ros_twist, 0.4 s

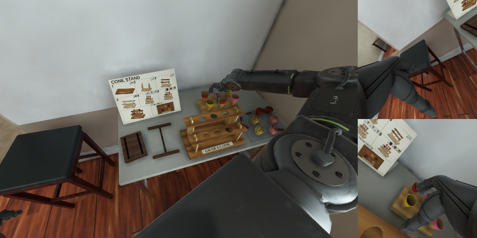R 472 -524 257, 1 0 -100, 95 -31 1, 76, tips 12 -5 104, 20 84 105, 5 83 106, -8 34 55, -18 32 50. L 376 349 262, 0 0 -100, -100 0 0, 81, tips 13 10 103, 18 -89 104, 3 -89 105, -11 -90 102, -24 -88 86. Base. Head -34 52. Camera 115 -40 775, 51 -35 -78, -57 -82 0

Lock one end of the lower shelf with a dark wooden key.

right_twist: {linear: {x: 0.001, y: 0.000, z: 0.000}, angular: {x: 0.00, y: 0.00, z: 0.00}}
right_gripper: {position: 0.076}
right_thumb: {thumb_x: 0.000, thumb_y: 0.000, thumb_z: 0.000}
right_index: {index_x: 0.000, index_y: 0.000, index_z: 0.000}
right_middle: {middle_x: 0.000, middle_y: 0.000, middle_z: 0.000}
right_ring: {ring_x: 0.000, ring_y: 0.000, ring_z: 0.000}
right_little: {little_x: 0.000, little_y: 0.000, little_z: 0.000}
left_twist: {linear: {x: 0.001, y: 0.000, z: 0.000}, angular: {x: 0.00, y: 0.00, z: 0.00}}
left_gripper: {position: 0.081}
left_thumb: {thumb_x: 0.000, thumb_y: 0.000, thumb_z: 0.000}
left_index: {index_x: 0.000, index_y: 0.000, index_z: 0.000}
left_middle: {middle_x: 0.000, middle_y: 0.000, middle_z: 0.000}
left_ring: {ring_x: 0.000, ring_y: 0.000, ring_z: 0.000}
left_little: {little_x: 0.000, little_y: 0.000, little_z: 0.000}
cmd_vel: {linear: {x: -0.110, y: -0.246}, angular: {z: -0.003}}
head: {pan: 0.00, tilt: 0.00}
